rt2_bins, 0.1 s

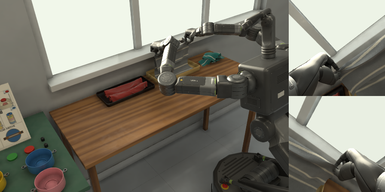R 706 -30 192, 41 1 -91, 91 0 41, 0, tips 16 39 123, 16 54 124, 6 45 63, -10 43 56, -22 42 51. L 707 228 181, 41 0 -91, -91 0 -41, 0, tips 16 -38 123, 16 -54 124, 7 -45 63, -10 -43 56, -22 -42 51. Base. Camera -620 1173 937, 71 -44 -55, -56 -82 -6

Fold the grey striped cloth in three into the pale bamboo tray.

0 130 128 126 128 128 128 255 128 128 128 128 128 128 128 128 128 128 128 128 128 128 128 130 128 126 128 128 128 255 128 128 128 128 128 128 128 128 128 128 128 128 128 128 128 128 128 128
